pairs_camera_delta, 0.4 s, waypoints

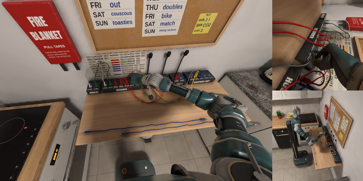R 3 -78 742, 0 -21 98, -100 0 0, 0, tips 14 36 125, 17 57 126, 7 45 63, -10 42 56, -22 42 51. Base. Head -7 52. Camera 1528, 0 -62 -78

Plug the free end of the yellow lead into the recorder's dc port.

position x=+4 y=+6 z=+7 rotation rx=-0.1 ry=+0.1 rz=+0.0 grip=-1 thumb thumb_x=+4 thumb_y=+32 thumb_z=-14 index index_x=+5 index_y=-31 index_z=-16 middle middle_x=+0 middle_y=+0 middle_z=+0 ring ring_x=-1 ring_y=+1 ring_z=-1 little little_x=+1 little_y=+0 little_z=+1 | base forward=+0 left=+0 turn_left=+0.0
